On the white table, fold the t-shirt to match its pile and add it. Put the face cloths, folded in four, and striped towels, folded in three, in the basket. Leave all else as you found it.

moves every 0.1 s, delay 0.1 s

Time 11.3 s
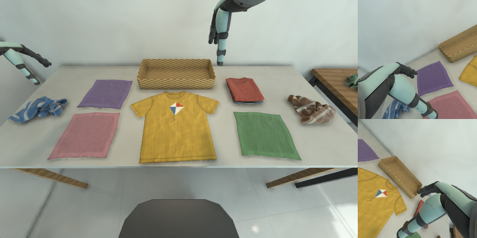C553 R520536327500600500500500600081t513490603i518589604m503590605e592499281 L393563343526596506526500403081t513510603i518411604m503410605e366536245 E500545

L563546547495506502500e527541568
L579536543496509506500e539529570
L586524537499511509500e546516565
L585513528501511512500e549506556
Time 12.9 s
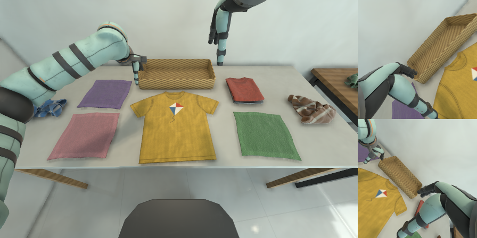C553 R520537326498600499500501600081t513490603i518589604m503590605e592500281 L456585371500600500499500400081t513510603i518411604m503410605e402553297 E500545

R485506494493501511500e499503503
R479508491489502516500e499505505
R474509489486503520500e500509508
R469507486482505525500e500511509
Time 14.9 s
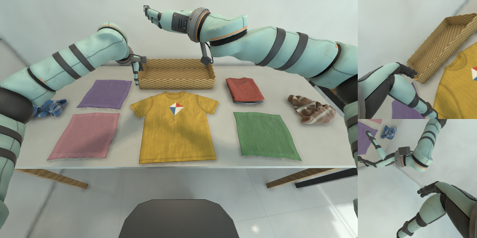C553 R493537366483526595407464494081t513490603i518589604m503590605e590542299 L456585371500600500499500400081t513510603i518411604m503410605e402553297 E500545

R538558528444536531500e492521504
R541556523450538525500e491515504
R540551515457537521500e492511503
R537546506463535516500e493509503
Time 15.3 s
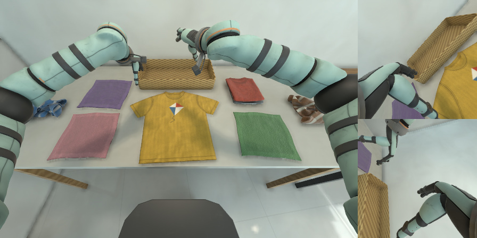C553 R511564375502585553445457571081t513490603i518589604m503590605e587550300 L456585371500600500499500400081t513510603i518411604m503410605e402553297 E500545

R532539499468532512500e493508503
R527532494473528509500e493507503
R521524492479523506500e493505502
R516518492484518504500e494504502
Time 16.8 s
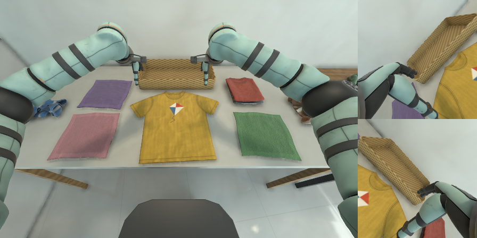C553 R526585370500600500501500600081t513490603i518589604m503590605e585553301 L456585371500600500499500400081t513510603i518411604m503410605e402553297 E500545

R501497498
hold
hold
hold
B506503500
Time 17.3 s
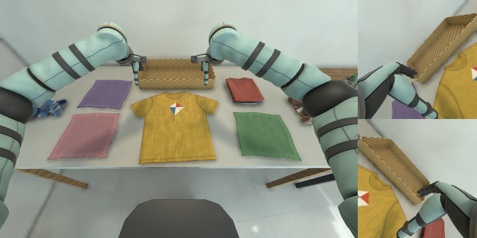C553 R526584370500600500501500600081t513490603i518589604m503590605e585553301 L456585371500600500499500400081t513510603i518411604m503410605e402553297 E500545

B517510500
B524514500
B521512499
B511506500
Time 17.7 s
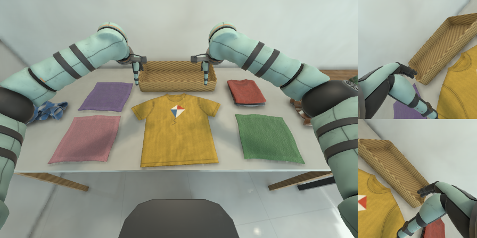C553 R526585371500600500501500600081t513490603i518589604m503590605e584553303 L456585372500600500499500400081t513510603i518411604m503410605e401554298 E500545

hold
hold
hold
hold
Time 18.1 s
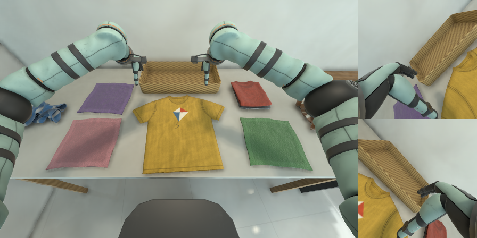C553 R526583370500600501501499600081t513490603i518589604m503590605e585553301 L456584370500600501499501400081t513510603i518411604m503410605e401553297 E500545

hold
hold
hold
hold
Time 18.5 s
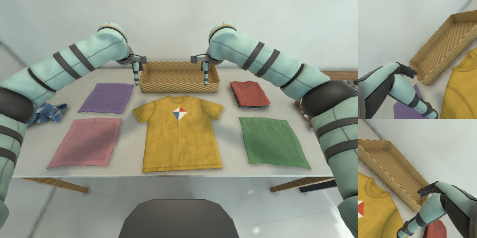C553 R526585370500600500501500600081t513490603i518589604m503590605e585553300 L456585371500600500499500400081t513510603i518411604m503410605e402553296 E500545

hold
R501503499t500502501i500498501m500498500 L503503499t500498501i500502501m500502500
R501510502t500508502i500495501m500497500 L504510501t500492502i500505501m500503500
R502517504t500502501i500498501m500498500 L507516503t500498501i500502501m500502500
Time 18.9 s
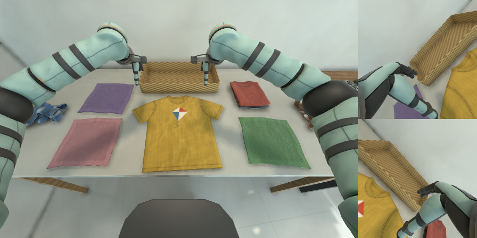C553 R526586371500600500501500600081t513491604i518588605m503589605e585554302 L457586371500600500499500400081t513509604i518412605m503411605e402555297 E500545

R503521505t500505500i500495500m500494500 L509520503t500495500i500505500m500506500
R503525505t500505500i500495500 L510524503t500495500i500505500
R503529506t500507500i500493500m500493500 L511528503t500493500i500507500m500507500
R502530507t500510500i500490500m500490500 L509529504t500490500i500510500m500510500
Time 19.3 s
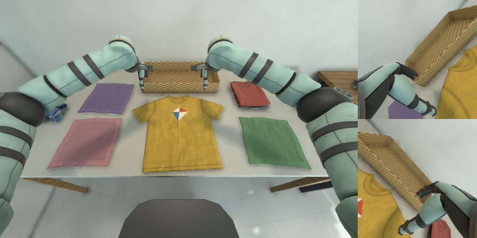C553 R527595373500600500501500600073t513497605i518582605m503583605e584559301 L460595373500600500499500400073t513503605i518418605m504417605e405559298 E500545

R502530508t500506500i500493500m500488500 L508530505t500494500i500507500m500512500
R502530508t500509500i500491500m500488500 L506530505t500491500i500509500m500512500
R502530508t500509500i500495500m500498500 L504529505t500491500i500505500m500502500
R501530508t501526496i500484498m500494499 L502529505t501474496i500516498m500506499
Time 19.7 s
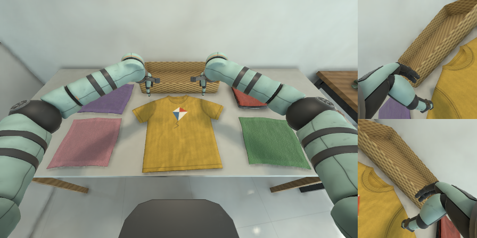C553 R528611377500600500501500600050t513508605i518570605m504569605e580568300 L464611376500600500499500400050t513492605i518430605m504431605e411568298 E500545

R500528508t500501500i500497500m500496500 L500528506t500499500i500503500m500504500
R500526507t500504500i500495500m500496500 L500526505t500496500i500505500m500504500
R500522507t499492501i500504501 L500522505t499508501i500496501
R500516505i500502500 L500516503i500498500
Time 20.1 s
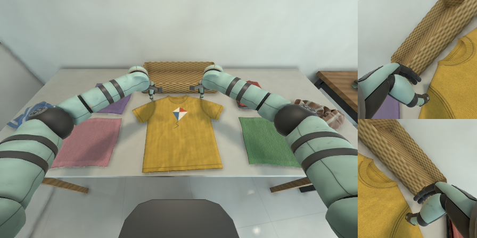C553 R528624381500600500501500600034t513517604i518563605m504566605e575573300 L464623378500600500499500400034t513483604i518437605m504434605e415573298 E500545

R500510503t500496500 L500510501t500504500
R500504500 L500504500
hold
hold
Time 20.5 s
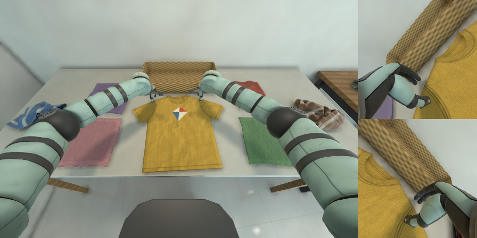C553 R528628383500600500501500600039t513513604i518565605m504566605e573574300 L464628380500600500499500400039t513487604i518435605m504435605e417575298 E500545

hold
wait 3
L500497498
hold
hold
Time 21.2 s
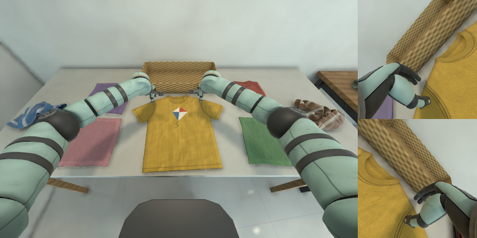C553 R528628383500600500501500600040t513513604i518565605m504566605e573574300 L464628380500600500499500400040t513487604i518435605m504435605e416575298 E500545

hold
R500499499
R500502499 L500501499
R500504499 L500503499
R500504498 L500504498
R500504498 L500504498
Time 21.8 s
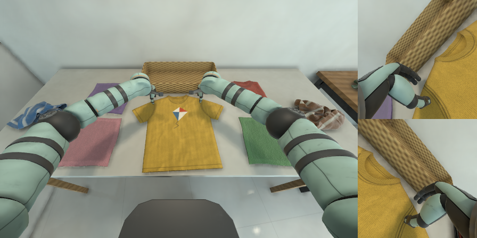C553 R528630383500600500501500600040t513513604i518565605m504566605e572575300 L464629380500600500499500400040t513487604i518435605m504435605e417576298 E500545

R500504498 L500504499
R500503499 L500504499
R500503499 L501504498
R500504498 L500504498
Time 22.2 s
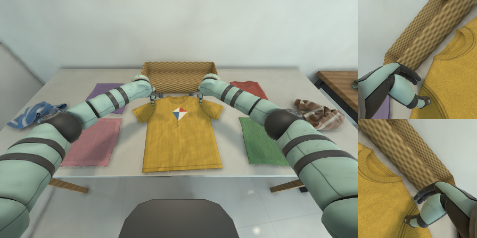C553 R528632383500600500501500600040t513513604i518565605m504566605e572576299 L464631380500600500499500400040t513487604i518435605m504435605e417577298 E500545

R501504498 L500504499
R501503499 L500504499
R500503499 L500503499
R500504498 L500503499
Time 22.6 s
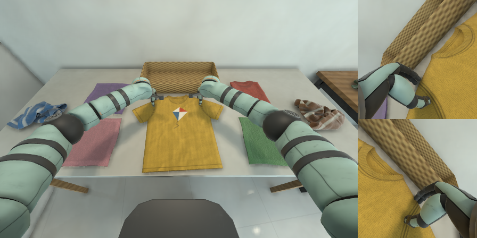C553 R528635383500600500501500600040t513513604i518565605m504566605e571577299 L464634380500600500499500400040t513487604i518435605m504435605e418578297 E500545

R500504498 L500504498
R500504498 L500504498
R500504498 L500504499
R500505498 L501504499
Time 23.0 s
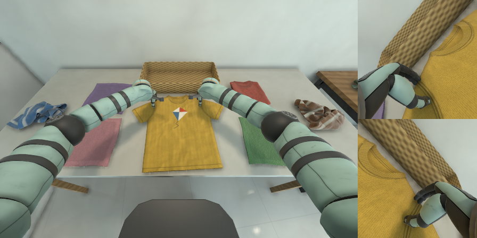C553 R528637383500600500501500600040t513513604i518565605m504565605e570578299 L464636380500600500499500400040t513487604i518435605m504435605e419579297 E500545

R500498499 L500497499
hold
hold
hold
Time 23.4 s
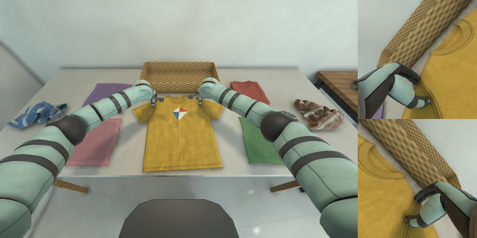C553 R528636383500600500501500600040t512513604i518565605m503565605e570578299 L464637380500600500499500400040t513487604i518435605m504435605e419579297 E500545

hold
Rt500501500
R500499498
R500500498 L501500499
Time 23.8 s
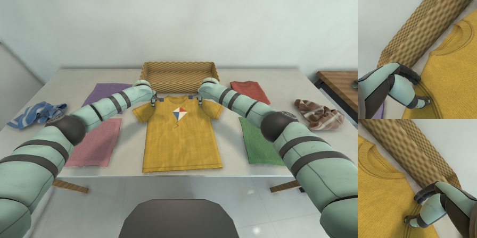C553 R528636383500600500501500600040t512513604i518565605m503565605e570578299 L464636380500600500499500400040t513487604i518435605m504435605e419579297 E500545

R500501498 L501501499
L500501499
L500501499
R500501499 L500502499
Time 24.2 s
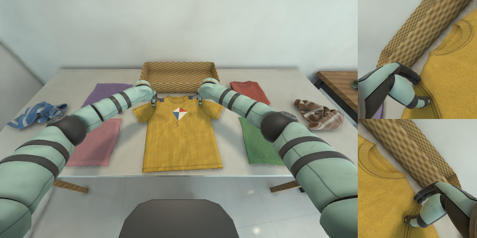C553 R528637384500600500501500600039t512514604i518565605m503566605e570578300 L464637380500600500499500400039t512487604i518435605m504435605e419579298 E500545

R500502499t501503500i500498500 Lt500497500i500501500
Rt501514498i500491499m500496499 L499501499t501486498i500508499m500504499
Rt502525494i500484497m500492498 Lt502477494i500515497m500508498
Rt503527492i500483496m500490498 Lt503475493i500516496m500509498
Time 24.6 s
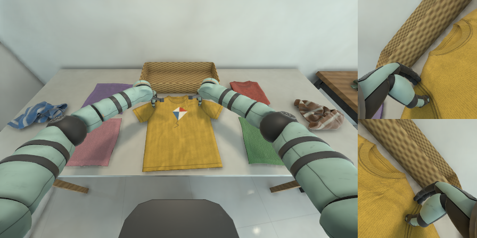C553 R528637384500600500501500600022t513525603i518557604m504562604e570578300 L464637380500600500499500400023t513476603i518442604m504438604e419579298 E500545

Rt502518494i500488497m500492499 Lt502483495i500511497m500507499
Rt500503500i500495500 L500500499t500496500i500504500
R501500498t499496503i500499501m500499502 L500500498t499504502i500500501m500501501
R501501498t499494503i500500501 Lt499506503i500499502
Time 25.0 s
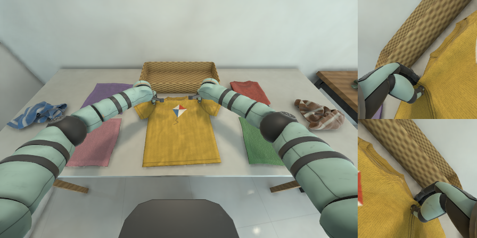C553 R528637384500600501501499600004t514535601i518550604m504554603e570578299 L464637380500600500499500400005t514465600i518449603m504445603e419579297 E500545

Rm500499501 Lt499506503i500498502
Rt499496502i500501501 L500502499t499505502m500501501
R501503498t499496502
Ri500502501m500500501 Lt500504502
R501503499t500496501 L500502499i500497501
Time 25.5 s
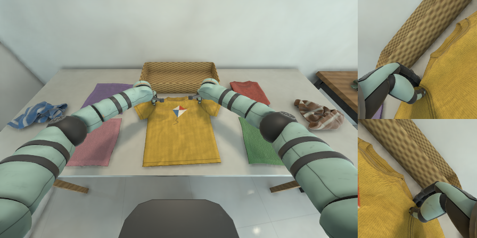C553 R528637384500600501501499600008t513532603i518551604m504554604e570578300 L464637380500600501499501400009t513469602i518450604m504446604e420579298 E500545

R501503499t500493501i500504501m500502501 Lt500506502i500495501m500498501
Rt499490502i500507501m500505501 Lt500510501i500493501m500496501
Rt499489502i500508501m500506501 L499502499t500511501i500492501m500495501
R501502499t499489501i500508501m500506501 Lt500511501i500493501m500495501
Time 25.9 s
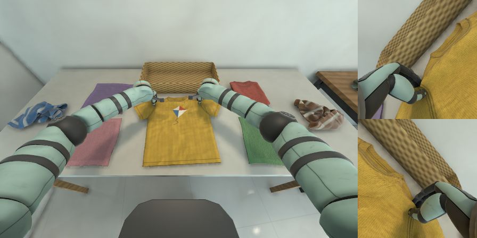C553 R528637384500600501501499600016t513527604i518555605m504556605e569578300 L464637380500600501499501400018t513474603i518445605m504443605e420579298 E500545

Rt500489501i500507501m500505501 Lt499509501i500494500
Rt500490501i500506501m500504501 L500502500t499508501i500495500m500497500
R501503499t500492501 Lt499507501m500497500
Rt500501500i501500500m500501500 L500501499t500501500i500499500m500499500
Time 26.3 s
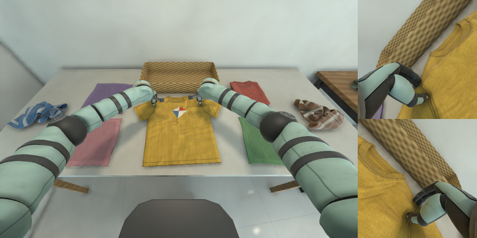C553 R528637384500600501501499600028t513519604i517559605m504559605e569578300 L464637381500600500499500400028t513480604i517439605m504440605e420579298 E500545

Rt501511498i500493498m500497499 Lt501487498i500508499m500505499
Rt502520495i500487497m500494498 Lt503473491i500518495m500511497
Rt503528490i499482494m500491497 Lt505462481i499525490m500515495
Rt504530485i499481492m500489496 Lt504470482i499521491m500513495
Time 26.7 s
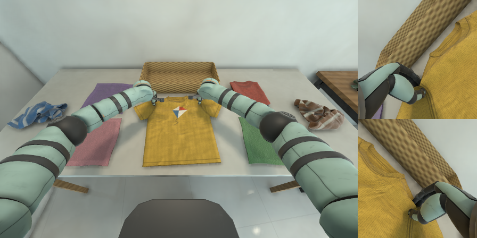C553 R528637384500600500501500600003t514536600i518549603m504553603e569578299 L464638380500600500499500400001t514463600i517450602m504449602e420579298 E500545

Rt502520490i499486494m500492498 L500500499t503480490i500515495m500507498
Rt501513494i500489497m500496500 Lt502486494i501512497m500504500
R502502498t501507498i501493499m500499501 Lt501492497i500508498m500502500
Rt500503499i501494499 L499502499t500497499i500505499m500501500
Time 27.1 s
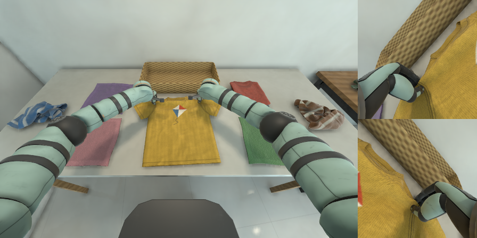C553 R528637384500600501501499600001t514536601i517549604m504550603e570578300 L464637380500600501499501400000t514463601i517450604m503451603e420579298 E500545

Rt500501501i500497500m500500501 Lt500500501i500503500m500501501
Rt499499501i500498500 Lt499502501i500501500m500500501
Rt499498501i500499500 Lt499503502
Rt499498501 L500503499
R501502499t499495502i500501501m500502501 Lt499504502i500499501m500498501
Rt499492502i500504501m500503501 L500502499t499508502i500497501m500496501
Rt499491502i500505501m500504501 Lt499510502i500496501m500495501
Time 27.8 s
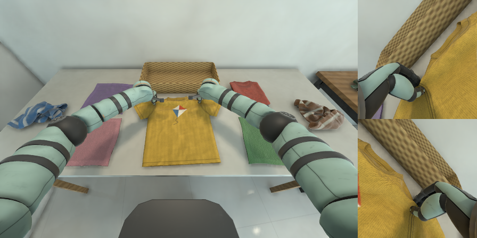C553 R528637384500600501501499600003t514534603i518549604m504550604e569578300 L464637380500600501499501400002t514465603i518450604m503451604e420580298 E500545

Rt499491501 Lt499510502i500496501
Rt499492501i500505501m500503501 Lt499509501i500496501m500496501
Rt500498501i500502501m500501501 L499502499t500503501i500498501m500499501
R501502499t501508499i500496499m500498500 Lt501494499i500503500m500502500
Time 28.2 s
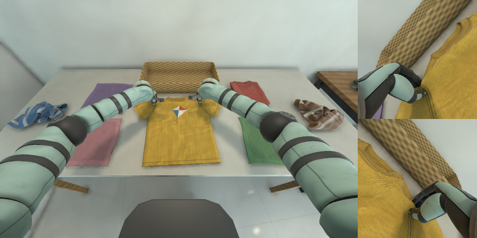C553 R528637384500600501501499600012t513528603i517552605m504553605e569578300 L464637381500600501499501400011t513471604i517448605m503447605e420579298 E500545

Rt502518494i500489496m500495498 Lt502485495i500509497m500505498
Rt503524490i499485494m500492497 L500502499t503478491i499514495m500507497
Rt503524487i499484493m500491497 Lt503476487i499516492m501509496
Lt503476487i499517492
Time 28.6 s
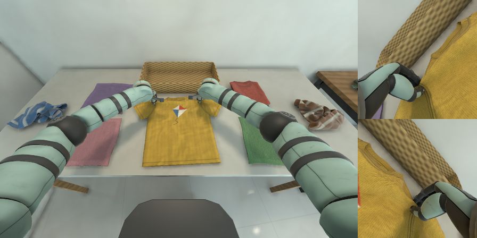C553 R528637384500600500501500600000t513536602i517548604m503549603e569578300 L464637380500600501499501400000t513464602i517451604m503451603e420579298 E500545

Rt505531479i500477488m501490495 L499502499t505469479i500523487m501510495
Rt506533478i501476487m501490495 Lt506465474i500527484m500512494
R501502499t507537473i501472484m501488494 Lt506464472i498528483m500513493
Rt507538471i499472483m500487493 L500501499m500513493
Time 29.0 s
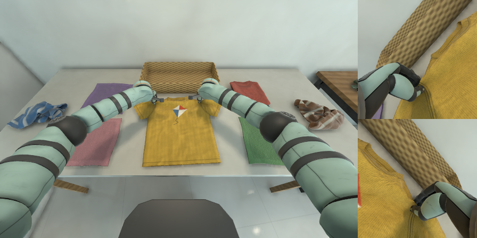C553 R528637384500600501501499600000t513536602i517548604m504547603e570578300 L464637380500600501499501400000t514463601i518451604m504452603e420579298 E500545

Rt507538470i498471482 Li499529483m499514493
R500503498m498486493 Lt506464472m497513493
L500502499
R501502499t507539469
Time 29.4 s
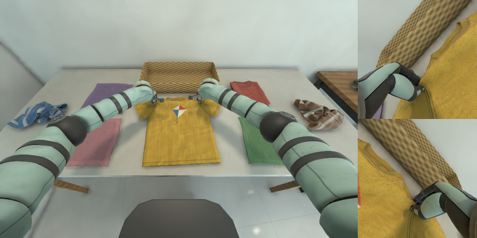C553 R528637384500600501501499600000t514537602i518548604m504546604e570578300 L464637380500600501499501400000t515463602i518451604m507453604e420580298 E500545

Ri498470482m501486492 Li498530482m497514492
R501503499
Lt506463471
Rt507539469i498470481
